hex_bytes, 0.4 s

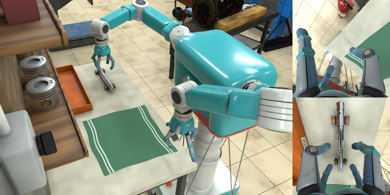R -217 720 1222, 0 100 1, 94 0 -34, 71, tips 0 -42 123, 42 0 123, 0 42 123, -42 0 123. L 125 694 654, 1 100 0, -92 1 -40, 59, tips 0 36 123, 93 0 112, 0 -36 123, -92 0 112. Base. Camera 814, 1 60 80, 100 -1 0

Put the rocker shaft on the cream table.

8087E495480080080085B80084D8007BB8008008007BB80084480080080080080080080080087F800800800800800800800800800800800800800800800
